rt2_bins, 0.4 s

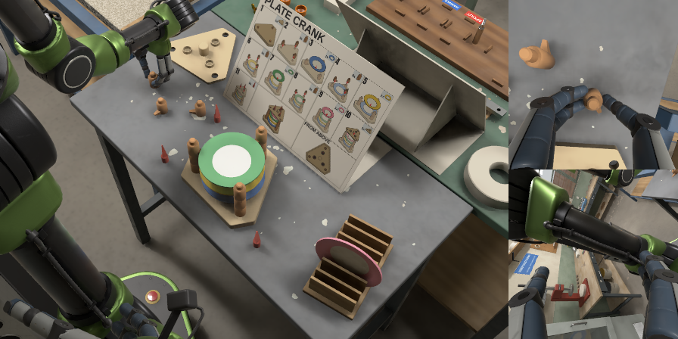R 121 -346 1420, -52 79 -32, 55 2 -84, 126, tips 0 -75 146, 12 74 147, -12 74 147. L 336 467 881, -23 -13 -97, -51 86 0, 19, tips 0 20 145, 12 -16 146, -12 -17 146. Base. Camera 228 -602 2019, 19 51 -84, 94 -35 0

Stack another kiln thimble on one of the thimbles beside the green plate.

0 128 128 128 128 128 128 0 128 128 128 128 128 128 128 128 128 128 127 144 128 128 121 250 128 125 126 128 132 127 128 131 127 128 128 128
